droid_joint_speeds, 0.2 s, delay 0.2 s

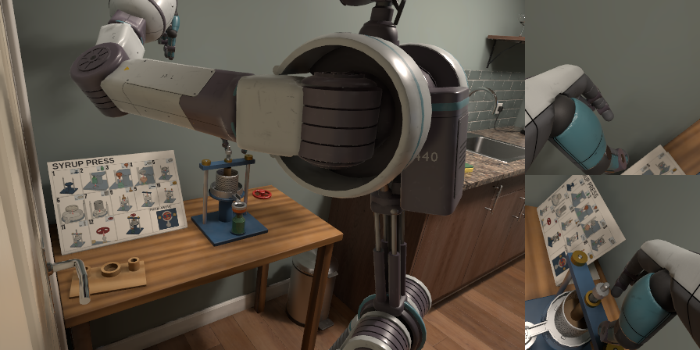R joints 53 67 -42 121 62 -65 23, 609 -288 308, 0 0 -100, 91 41 0, 25, tips 21 27 153, 22 91 155, 8 54 93. L joints 98 10 -51 79 58 -93 26, 780 -122 625, 0 -1 -100, -86 51 0, 31, tips 22 -22 153, 22 -94 155, 8 -54 93. Torso joints 547. Base. Camera -184 685 705, 52 -77 -37, -80 -59 8

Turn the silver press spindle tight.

[0.02, -0.10, -0.03, 0.01, -0.08, -0.07, 0.06, 0.79, 0.000, 0.000, 0.000, 0.000, 0.000, 0.000, 0.000, 0.000, 0.000, 0.00, -0.01, 0.00, -0.02, 0.00, 0.01, -0.01, 0.74, 0.000, 0.000, 0.000, 0.000, 0.000, 0.000, 0.000, 0.000, 0.000, 0.000, 0.000, 0.000, 0.00]
